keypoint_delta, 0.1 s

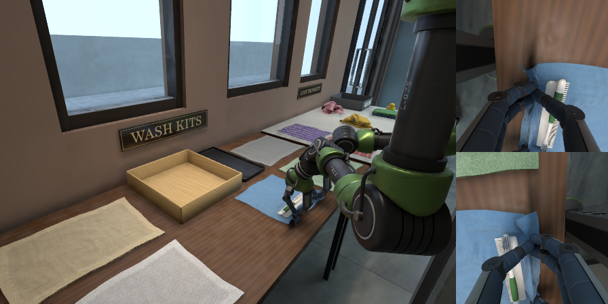R 349 511 792, 7 100 -6, 75 -9 -66, 0, tips 0 -5 144, 12 5 146, -12 2 146. L 248 512 683, 7 100 -6, -74 9 66, 0, tips 0 7 144, 12 -2 146, -12 -2 146. Base. Camera 546, 2 41 91, 100 -4 0

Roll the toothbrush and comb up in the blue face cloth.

R491494509508500493508498492t500526483i500478488m500480488 L491493508504500495510497489t500474484i500522487m500521488
